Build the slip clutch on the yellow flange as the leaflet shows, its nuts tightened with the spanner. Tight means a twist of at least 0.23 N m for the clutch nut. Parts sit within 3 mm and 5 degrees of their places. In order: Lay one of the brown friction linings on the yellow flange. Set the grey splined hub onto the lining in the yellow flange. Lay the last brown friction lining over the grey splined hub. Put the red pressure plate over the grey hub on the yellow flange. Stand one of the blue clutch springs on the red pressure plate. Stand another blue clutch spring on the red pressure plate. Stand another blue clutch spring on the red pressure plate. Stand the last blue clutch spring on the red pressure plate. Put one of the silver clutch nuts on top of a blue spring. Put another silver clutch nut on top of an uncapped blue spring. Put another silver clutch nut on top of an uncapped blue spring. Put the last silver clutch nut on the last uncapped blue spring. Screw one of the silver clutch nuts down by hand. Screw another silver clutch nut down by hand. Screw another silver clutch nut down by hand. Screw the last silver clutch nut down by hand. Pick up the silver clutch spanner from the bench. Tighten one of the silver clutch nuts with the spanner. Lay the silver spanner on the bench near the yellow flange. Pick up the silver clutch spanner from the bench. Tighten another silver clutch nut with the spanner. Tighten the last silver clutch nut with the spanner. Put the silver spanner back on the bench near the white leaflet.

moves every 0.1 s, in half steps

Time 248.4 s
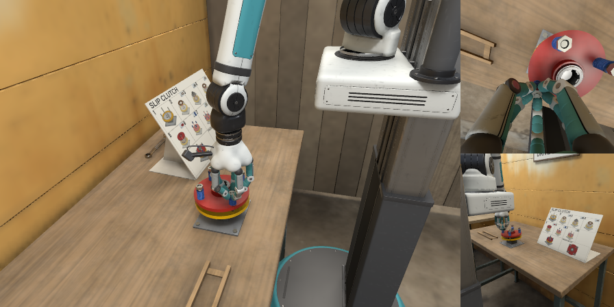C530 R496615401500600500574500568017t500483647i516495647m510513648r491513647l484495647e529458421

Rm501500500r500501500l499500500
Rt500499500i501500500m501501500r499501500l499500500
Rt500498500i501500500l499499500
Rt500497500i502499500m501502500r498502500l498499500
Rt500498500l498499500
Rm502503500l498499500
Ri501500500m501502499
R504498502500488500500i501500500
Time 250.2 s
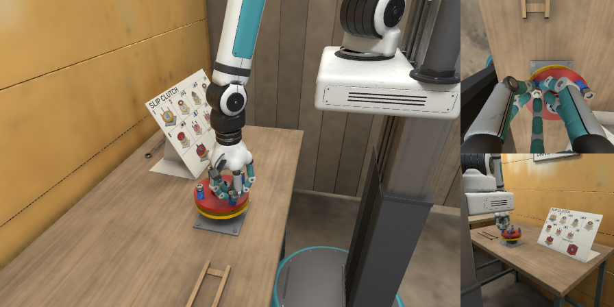C530 R496615401500600500467500595023t500480647i519494647m511516647r489516647l481494647e529458421

Rt500502500i498501500m499498500r502497500l502501500
Rt500505500i495502500m497496500r503495500l505502500
Rt500505500
Rt500505500i495502500m497496500r504495499l505501500
Rt500500499i499500500m497496500r501498499l505501500
Rt500503498i495501497m498497498r503495497l504501498
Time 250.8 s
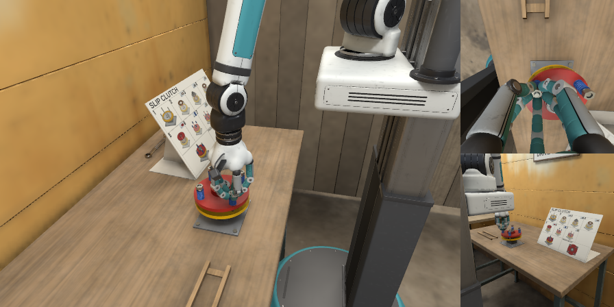C530 R496615401500600500468500595015t500484647i516495648m509513648r491512648l486495648e529458421

Rt500507496i490503494m495493495r506491494l508503495
Rt500510495i486504492m493490492r508489492l512504492
R502498501499514502500l511504493
R502498501499552502500t500508496i488504494m495491494r507491494l510503494
R502498501500586500500t500507497i490504494m496492495r506492495l508502495
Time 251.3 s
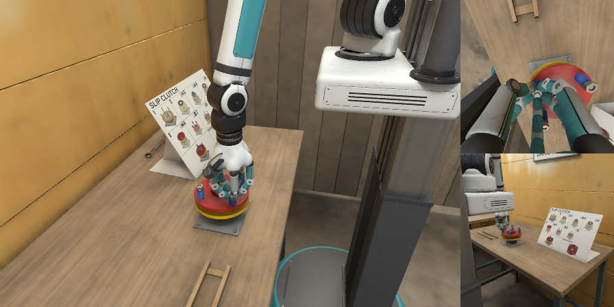C530 R496615401500600500493500600013t500485646i515494647m509512646r493511647l487497646e529458421

R502498501500600500500i490505494
R502498501500602500500t500508496i488506493m494492495r505490494l509501495
R502498501500602500500t500509495m494491494r506489494l511501494
R501498503500590500500r505489494
R501498503500550500500
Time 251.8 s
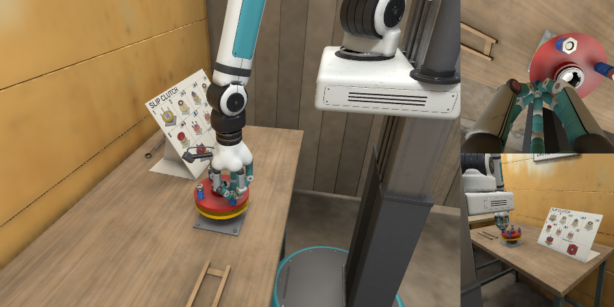C530 R496616401500600500572500569013t500485646i515494647m509512646r493512647l486497646e529458421

R501498503500516500500i487507492m493490493r506488493l512500494
Rt500510495i486507491m492489493r506487492l513500493
hold
Rt500506497i490505495m495493496r504491495l508500496
Rt500502499i498501499m499498499r501498499l502500499
Rt500499500i501500500m501500500r500501500l499500500
Ri501500500m501501500
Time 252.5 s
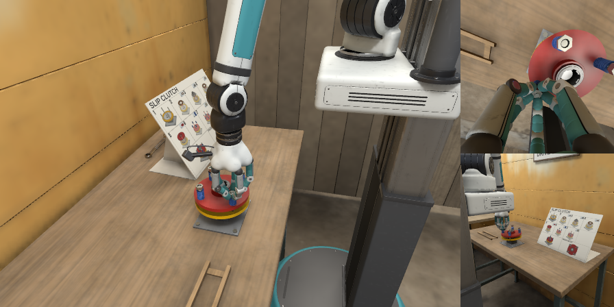C530 R496615401501600500574500567015t500484647i516494647m509513647r492513647l485496646e529458421

Rt500499500i501500500r500501500l499500500
R502498501m501501499r500501499
Rt500497499i503499499m502503499r498503499l497499499
Rt500496499
Rt500498500i502499500
Rr498502500
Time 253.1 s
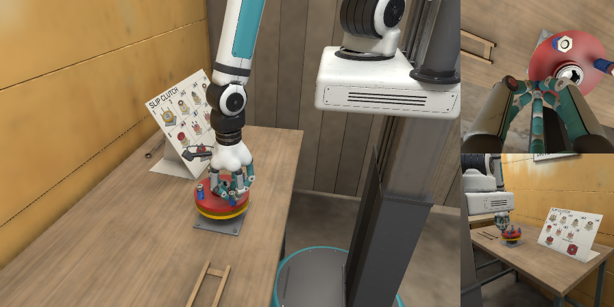C530 R496615401501600500574500568023t500480646i519493646m512516646r490516646l482496646e529458421

R504498502500490500500m500500501r498501500l499499501
R504498502499460502500i500501500m500500501
R502498501499442502500l500499501
R502498501500460500500
Rl500499500
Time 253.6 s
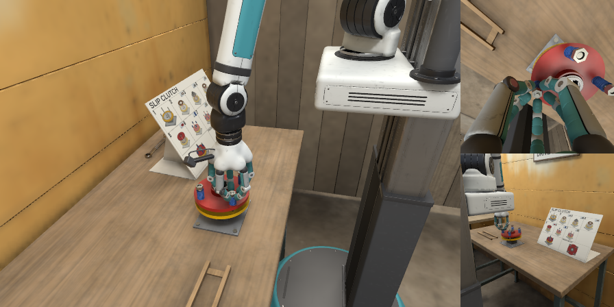C530 R496615401500600500550500587024t500480647i519494647m512516647r488517646l481494647e529458421

hold
Rr500499500
Rt500503500i497501500m498498500r501498500l502501500
Rt500505500i495501500m497496500r502496500l504501500
Rt500505500m497496500l505501500
Rt500506500i494502500m497496500r503496500l505501500
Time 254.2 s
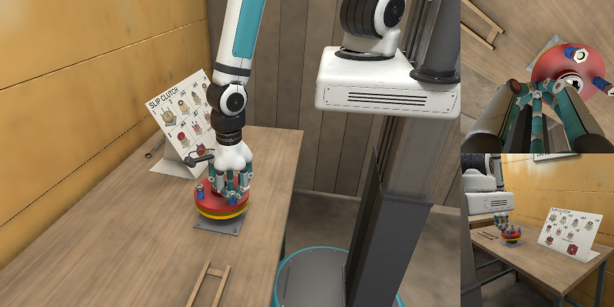C530 R496615401500600500550500587017t500485647i515495647m510513647r490514647l484495647e529458421

Rt500501500i494502500m500499500r503496500l505502500
Rt500502499i498501499m498498499r501499499l502501499
Rt500506496i493502495m495493495r504495496l506502496
Rt500510495i489504492m492489493r507491493l511504493
R504498502500510500500t500511494i486505491m490487491r509488492l514505492
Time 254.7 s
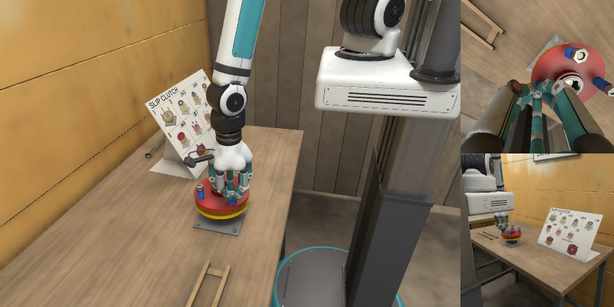C530 R496616401500600500551500586014t500486647i513495646m509512647r490513646l486495646e529458421

R504498502500540500500
R504498502500558500500l513504492
R503496504500540500500m489489492r507490493l512503493
Ri488507492l513501493
hold
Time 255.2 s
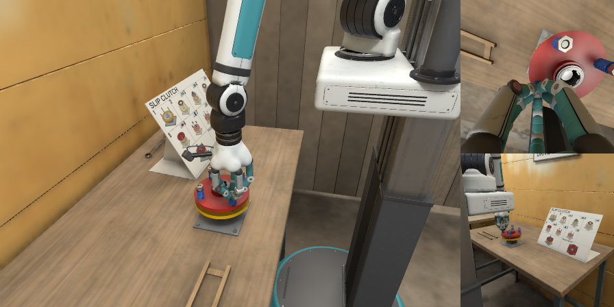C530 R496616401500600500574500567013t500486647i513494646m510511647r492513646l487497646e529458421

hold
Rt500508496i490507494m490492494r505491495l510501495
Rt500503498i496502498m496497498r502497498l504501498
Rt500499500i500499500m501500500r500501500l500501500
R504498502i501500500m501500500l499500500
Ri501500500m501501500r500501500
Rt500500499i501500499l499500499
Rt500498499i502500499m501503499r499502499l498499499
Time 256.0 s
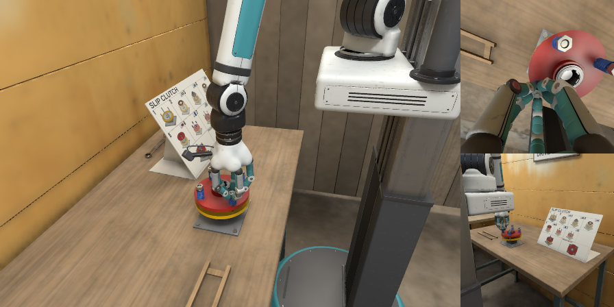C530 R496615401500600500574500568017t500484647i515493647m512513647r491514647l484496647e529458421

Rt500493499i507499499m503505499r496505499l494498499
Rt500492500m502505500r496505500
Rt500495500i505500500
Rm500502500r499501501l498499501
Rt500501500i501501501l499499501
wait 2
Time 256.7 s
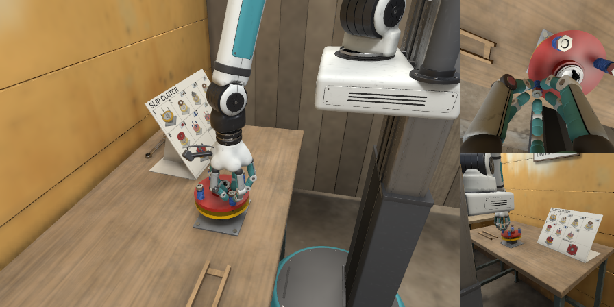C530 R496615401500600500574500568029t500478646i522493647m513518646r487518646l478493647e529458421

hold
R502494501500484500500t500499500m500501500r499500500
R502490501500464500500
R502486501499446502500
R504484502499430502500
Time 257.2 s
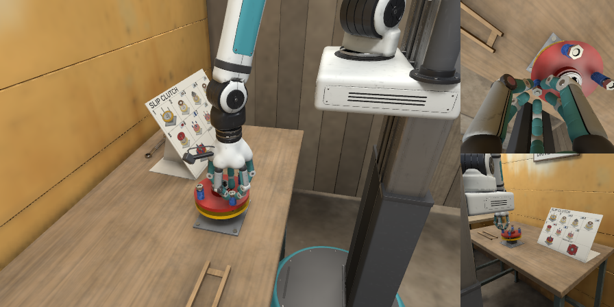C530 R496614401500600500549500587030t500477647i522493647m513519646r487518646l478493647e530457422

R504480502500414500500
R503478504500402500500
R503478506500398500500
R503480511500396500500
R506484515500398500500
